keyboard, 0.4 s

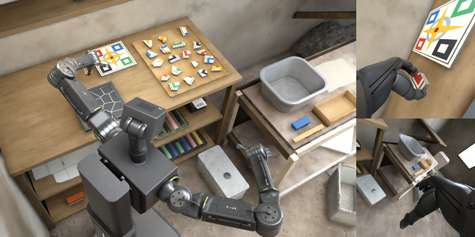R 440 1377 805, 0 100 0, 70 0 72, 81, tips 13 -10 103, 18 89 104, 3 90 105, -11 90 102, -24 88 86. L -409 1423 1359, -26 96 -6, 24 1 -97, 38, tips 13 -12 104, 20 -60 105, 6 -66 105, -8 -36 47, -19 -35 43. Base. Camera 1492, 5 80 59, 100 -6 0

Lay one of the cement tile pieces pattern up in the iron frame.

L> a13 f1 s57 e29 x15
